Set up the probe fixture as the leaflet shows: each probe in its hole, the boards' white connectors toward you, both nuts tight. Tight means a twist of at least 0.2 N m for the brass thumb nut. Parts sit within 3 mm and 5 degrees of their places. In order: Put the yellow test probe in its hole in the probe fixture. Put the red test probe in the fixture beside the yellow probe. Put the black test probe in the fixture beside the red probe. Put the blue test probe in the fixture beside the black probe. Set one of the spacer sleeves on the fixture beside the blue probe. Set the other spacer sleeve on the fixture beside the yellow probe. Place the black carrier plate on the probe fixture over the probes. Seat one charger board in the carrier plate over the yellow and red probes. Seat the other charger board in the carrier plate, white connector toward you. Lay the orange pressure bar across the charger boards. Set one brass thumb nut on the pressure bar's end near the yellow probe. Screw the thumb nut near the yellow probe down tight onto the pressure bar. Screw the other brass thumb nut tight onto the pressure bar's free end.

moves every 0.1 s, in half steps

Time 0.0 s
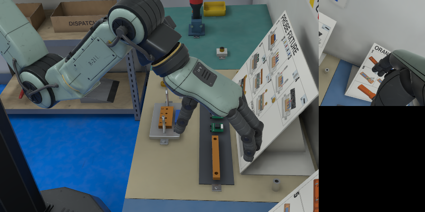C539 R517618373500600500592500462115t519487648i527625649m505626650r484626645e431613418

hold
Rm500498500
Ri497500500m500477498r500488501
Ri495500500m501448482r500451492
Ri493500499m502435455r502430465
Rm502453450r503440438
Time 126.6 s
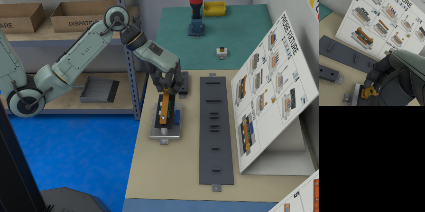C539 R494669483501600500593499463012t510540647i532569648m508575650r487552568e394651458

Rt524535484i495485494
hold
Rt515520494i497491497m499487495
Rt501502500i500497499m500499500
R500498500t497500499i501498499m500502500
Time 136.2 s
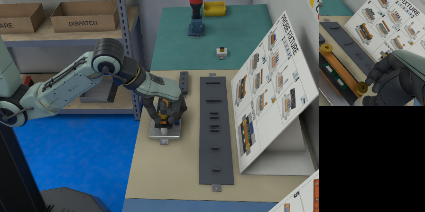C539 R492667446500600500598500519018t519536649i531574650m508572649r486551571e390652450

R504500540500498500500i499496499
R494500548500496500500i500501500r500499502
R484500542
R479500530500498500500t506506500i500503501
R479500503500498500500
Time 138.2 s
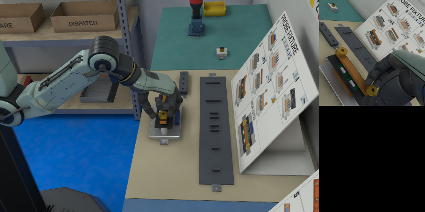C539 R488667450501600500596499529025t519537648i532579651m508583652r486550573e387652451

R518504455499498502500m499488496
R523504470499498502500i498493499m500491497
R519502495i497491498m500499500
R513500520500498500500i498492498m500502501
R499500539m500503501
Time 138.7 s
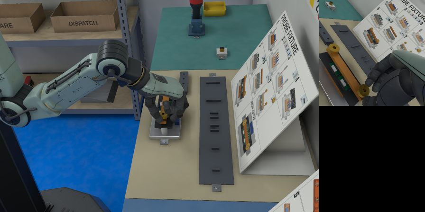C539 R493668448500600500595500531019t517535649i530573649m508574649r486550573e392652449

R488500546498498499500i500501500m500502501r501499501
R479500541500496500500t504503500
R477500526t506506499
R479500499500498500500
R485500474500498500500t501501500
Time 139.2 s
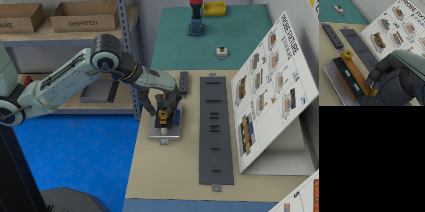C539 R488668455500600500594500534021t520537648i530575649m508580651r487549574e387652451

R497500456500498500500t499499500i501501500
R509502447500498500500m499492497
R520504456501498503500m499488496
R525502471499498502500i498493499m500492497
R521502497i497491499m500499500
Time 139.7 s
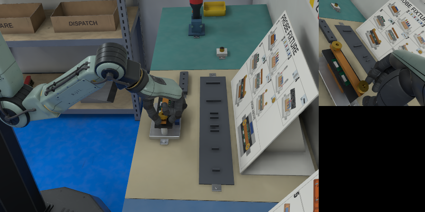C539 R492668446500600500593500536020t519536648i532578650m508572648r487549574e392652449

R511500521500498500500i498492499m500502501
R496500540m500503501
R485500547500498500500i500501500r500500501
R476500539500496500500t504503500
R474500524t505507500i501503500
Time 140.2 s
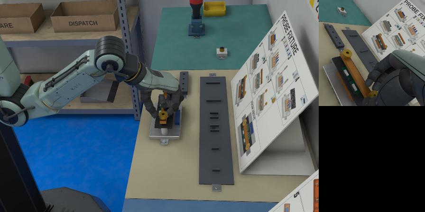C539 R489668455500600500592500539021t518535649i530575650m508576650r487549575e390652450

R480500497500498500500t502504500
R486502473t500501500
R501500456500498500500
R514502447500496500500m499491498
R525502456t500499500m499488497
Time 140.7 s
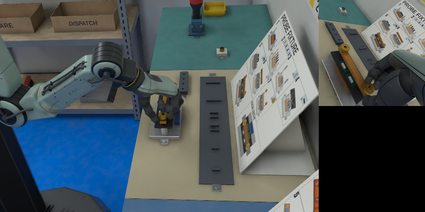C539 R490668448501600500591499542024t519537649i533583651m508577650r487549575e390652449

R528502470499500502500i498493499m500491497
R517502484499500502500i497491499m500499500
Ri498493499m500502501
R500500500i500498500m500503501
Ri500501500
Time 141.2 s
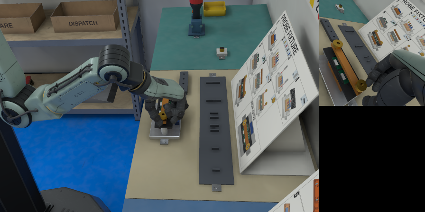C539 R493668445500600500591500542019t519536649i531574650m508575650r487549575e394651448

R501500503m500501500
R503500514i500501500
R504498528500498500500
R494498541
R483500546r500500501
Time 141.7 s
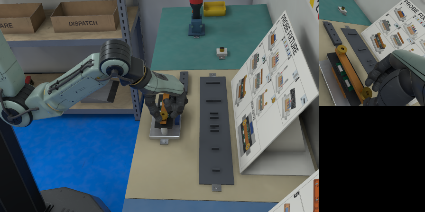C539 R492668451500600499591500542025t515531649i531575650m508575650r487549575e394651449

R474500538t504504500
R474500524t505507499
R480500497500498500500r500500501
R489502472t500501500
R502500454t499499500
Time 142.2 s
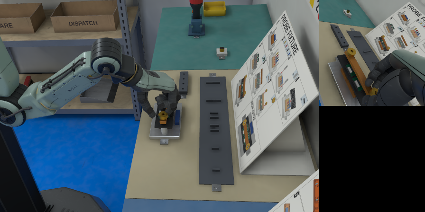C539 R488668452501600500590500544023t520537649i531575650m509584652r487549577e388652450

R515502448
R524504458501500503500m499489497
R527502475m500492497
R522502499i498491498m500499500
R510500522498498499500i499493498
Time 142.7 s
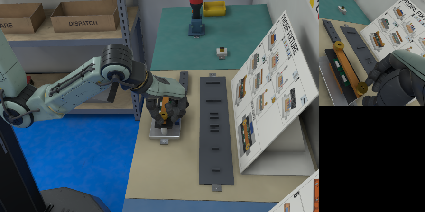C539 R493668447499600500590500544019t519536648i531575650m508574649r487549577e395651448

R494500541i500498499m500503501r500500501
R480500544i500501500r500500502
R472500537t505503500i500502501
R474500524t506506500
R480500497
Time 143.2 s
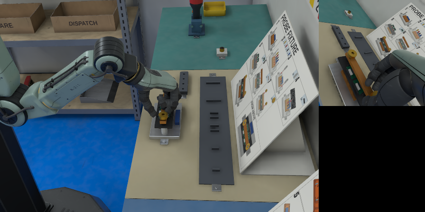C539 R488668455500600499589500545021t520536649i531575650m508577650r487549579e389652450

R489500472502498501500t501501500
R504500455
R517502449t499499500m499492498
R525504459499500502500m499489497
R527502475m500492498
